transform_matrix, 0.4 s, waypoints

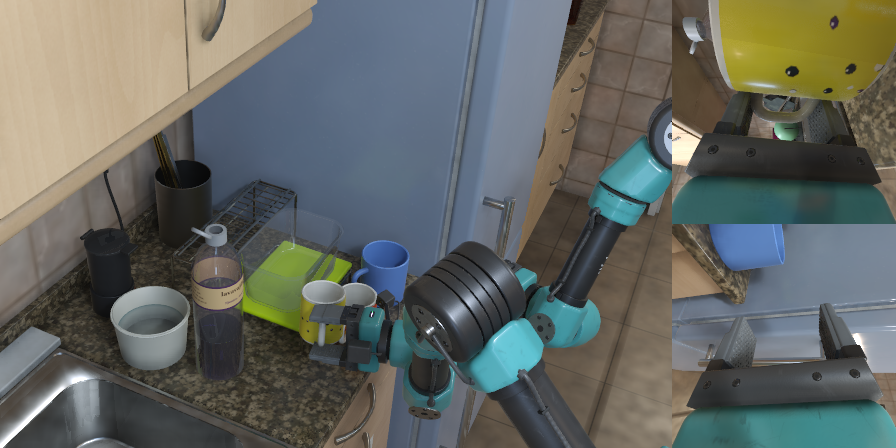R 537 -183 117, 99 -6 -10, 10 0 100, 73. L 638 154 142, 88 46 -7, -13 9 -99, 62. Camera -30 987 1103, 50 -65 -57, -77 -64 5
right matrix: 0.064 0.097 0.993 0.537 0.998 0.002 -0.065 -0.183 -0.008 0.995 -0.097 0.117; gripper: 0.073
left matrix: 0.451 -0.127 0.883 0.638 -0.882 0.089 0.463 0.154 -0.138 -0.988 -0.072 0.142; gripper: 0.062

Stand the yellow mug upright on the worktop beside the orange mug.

right matrix: 0.064 0.097 0.993 0.537 0.998 0.002 -0.065 -0.183 -0.008 0.995 -0.096 0.117
left matrix: 0.485 -0.027 0.874 0.635 -0.874 -0.034 0.484 0.163 0.016 -0.999 -0.040 0.069; gripper: 0.053
